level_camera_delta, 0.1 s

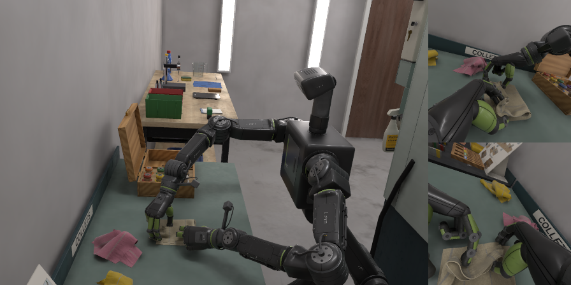R -125 764 1133, 11 99 -8, -58 0 -82, 39, tips 15 20 124, 24 73 125, 6 74 125, -10 41 65, -22 39 59. L -28 756 1137, -16 53 83, 99 7 15, 33, tips 15 -23 124, 24 -71 125, 6 -71 125, -10 -41 65, -22 -40 59. Base. Camera 792, 2 35 94, 100 -7 0

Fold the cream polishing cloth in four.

R499500498500500500499t500500500i500500500m500500500r500500501l501500499 L500498496500500500501t500501500i500499500m500500500r500500500l500500500 B500500500
